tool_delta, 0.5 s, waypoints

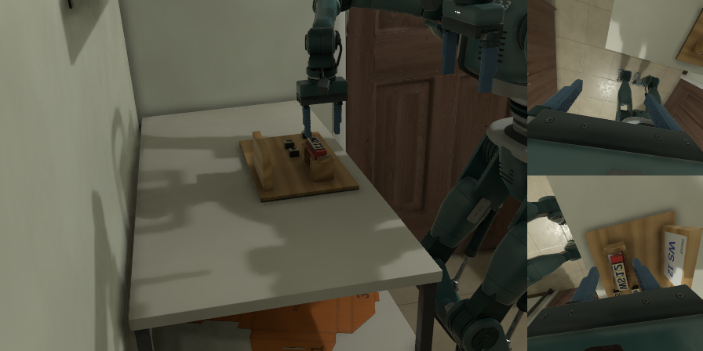R 111 478 1253, -1 100 0, -98 -1 -18, 60. L 325 271 930, 0 100 0, -20 0 98, 110. Base. Camera 618, -3 42 90, 100 6 0

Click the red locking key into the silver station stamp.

R500485431500500500510 B500500500
